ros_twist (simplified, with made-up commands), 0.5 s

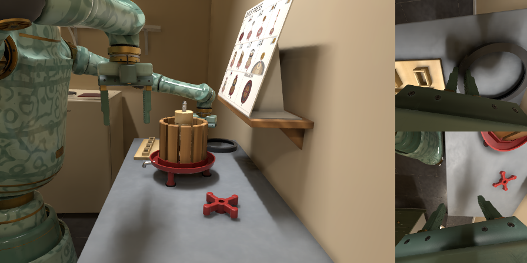R 394 -227 230, 4 -12 -99, 95 30 0, 76. L 634 328 16, 0 -1 -100, 94 -33 0, 15. Base. Camera 485 -851 362, 10 96 -24, 99 -10 4

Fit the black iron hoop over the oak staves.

right_twist: {linear: {x: 0.000, y: 0.000, z: 0.000}, angular: {x: 0.00, y: 0.00, z: 0.00}}
right_gripper: {position: 0.076}
left_twist: {linear: {x: -0.008, y: -0.007, z: 0.039}, angular: {x: 0.00, y: 0.00, z: 0.00}}
left_gripper: {position: 0.000}
cmd_vel: {linear: {x: 0.000, y: 0.000}, angular: {z: 0.000}}
